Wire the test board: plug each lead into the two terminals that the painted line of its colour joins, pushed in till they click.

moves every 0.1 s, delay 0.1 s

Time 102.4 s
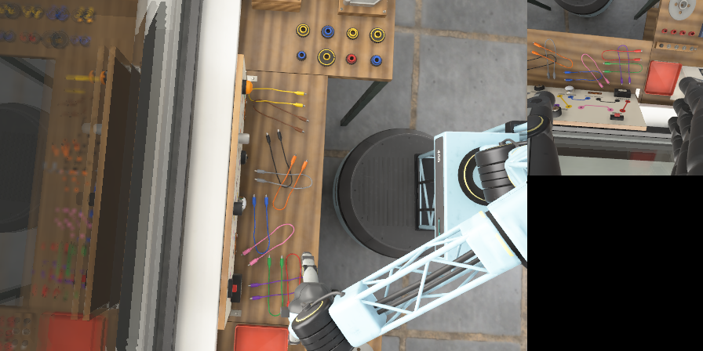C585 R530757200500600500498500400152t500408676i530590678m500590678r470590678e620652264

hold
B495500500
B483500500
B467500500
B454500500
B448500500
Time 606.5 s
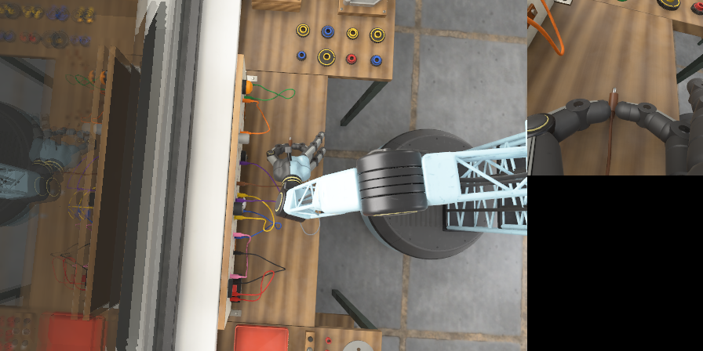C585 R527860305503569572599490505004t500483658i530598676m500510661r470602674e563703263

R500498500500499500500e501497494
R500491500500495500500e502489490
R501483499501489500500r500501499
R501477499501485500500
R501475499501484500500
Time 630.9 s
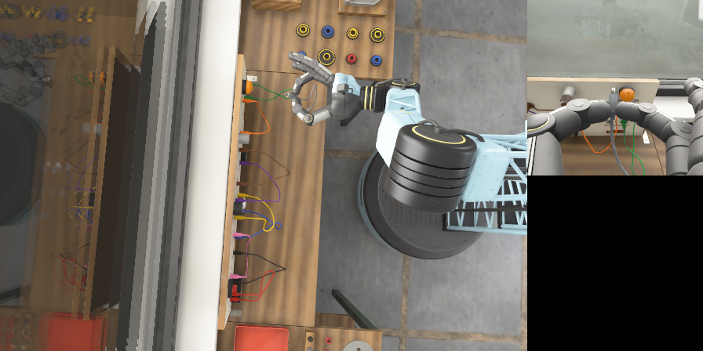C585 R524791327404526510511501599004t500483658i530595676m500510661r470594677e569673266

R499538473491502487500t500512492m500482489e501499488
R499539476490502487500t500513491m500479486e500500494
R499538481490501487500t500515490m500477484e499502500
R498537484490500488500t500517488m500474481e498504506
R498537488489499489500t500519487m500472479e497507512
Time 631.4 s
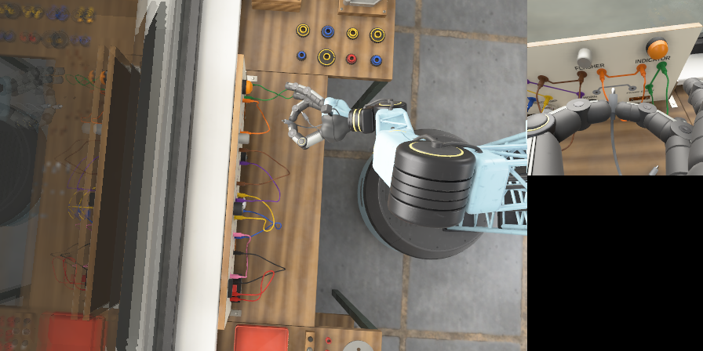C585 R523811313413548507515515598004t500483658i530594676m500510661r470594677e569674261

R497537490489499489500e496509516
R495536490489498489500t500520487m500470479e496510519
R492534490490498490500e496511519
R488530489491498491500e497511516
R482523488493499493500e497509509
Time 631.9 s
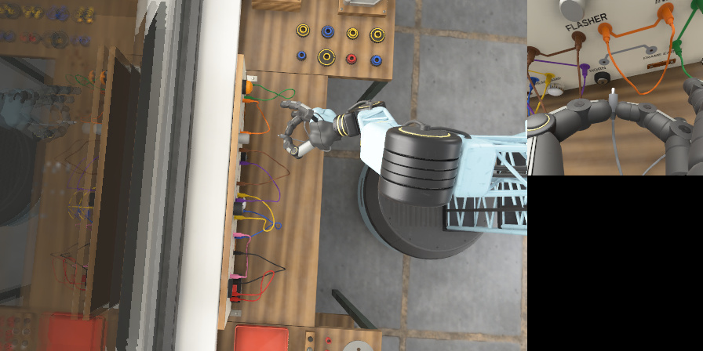C585 R521831307423564494518530594004t500484658i530594676m500510662r470594677e566680269

R480517488495499494500
R482514490496499495500m500470477
R489508495
R496502499
Rt500518487i500499500m500471478
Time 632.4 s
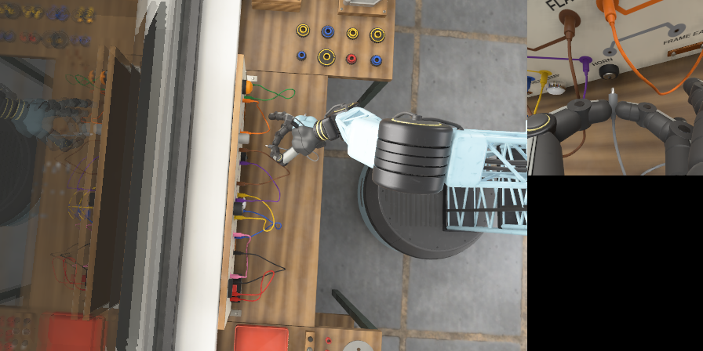C585 R512841302429570487519537591004t500484658i530594676m500510662r470594677e565683273

Rt500516490i500496502m500474482r500497501
Rt500513493i500494503m500479487r500495502
Rt500511494i500497502m500482489r500497501
R495502499499500498500i500501500r500501500
R486505499499499495500
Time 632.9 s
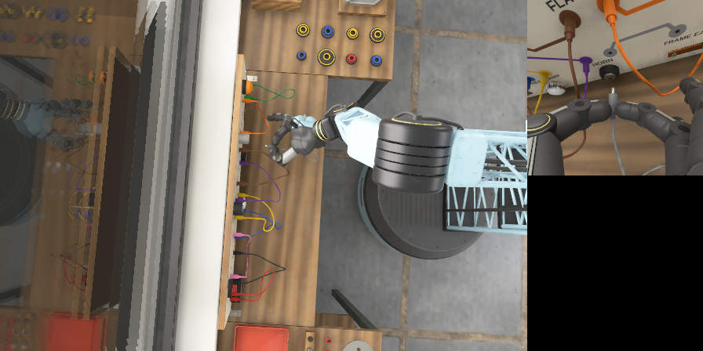C585 R512841302429570487519537591003t500484659i530590678m500510662r470590678e565683273

R479507499499499493500t500512493i500503498m500481488r500503499e501498503
R476508500500499492500r500502499e501498505
R477507500500499492500t500514491i500502499m500478485e501498513
R479504501500499495500t500516490m500475483e501498522
R483503501500499497500t500517489m500473480e501500522
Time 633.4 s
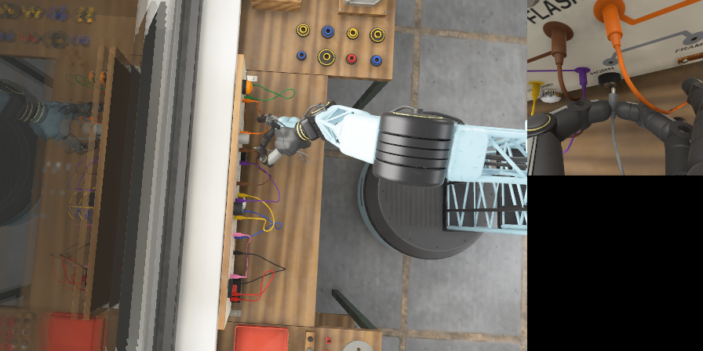C585 R502844301438577485522535591003t500484659i530593677m500510662r470594677e566683277

R485502501t500519487m500470477
R489501500t500519488m500471478
Rt500516490i500496501m500475483r500497501
Rt500512492i500495502m500480487r500495502
R500500500t500511494i500498501m500482489r500498501
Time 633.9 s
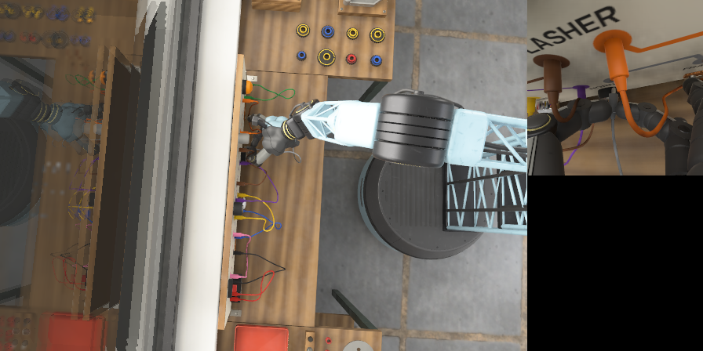C585 R496846301440579484522535591003t500484659i530593677m500510662r470594677e566683283

Ri500501500r500501500
Rt500511493i500503499
hold
Ri500502499r500501499
R499500500
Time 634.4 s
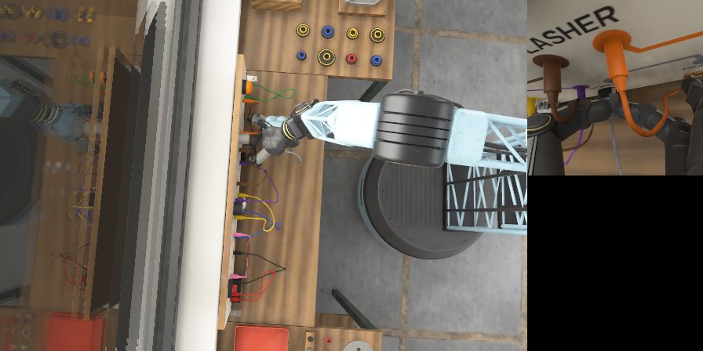C585 R496846301440579484522535591003t500484659i530592677m500510662r470593677e566683283

R494499500500501500500e501499507
R491499500e501500511
R492498501e502497512
R496498501500501502500e501499507
R499499500501502506500m500481488r500501500
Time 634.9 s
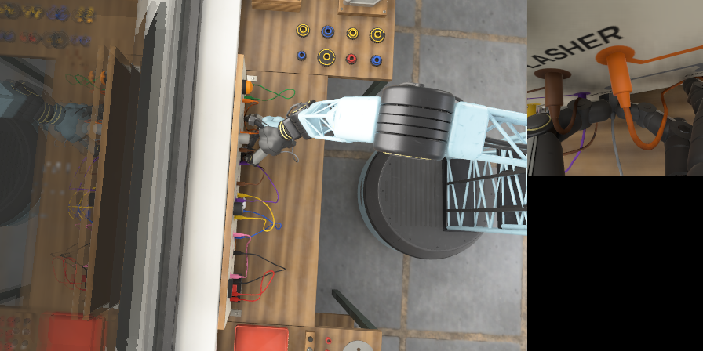C585 R493845301440579485523535591003t500484659i530594677m500510662r470593677e566683287

R500500499502502511500t500513492m500480487
R501501499503503514500t500511493m500481488
R501500500503503515500t500513492m500479487
R501501501503504515500m500480487e495522481
R501501500503504515500t500514491m500477485
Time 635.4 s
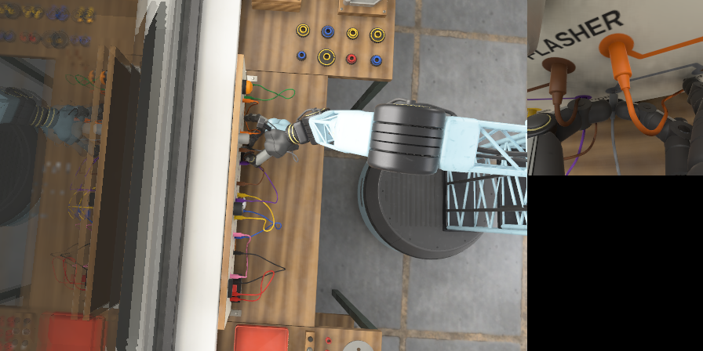C585 R493845301426567490520536591003t500484659i530594677m500510662r470595676e564689280

R501502500503504516500t500516490m500474482
R501501500503503516500t500518488m500472479
R501501500503503516500t500520486m500469476e496532492
R500501500502504515500t500521485m500468474
R500502500502504515500
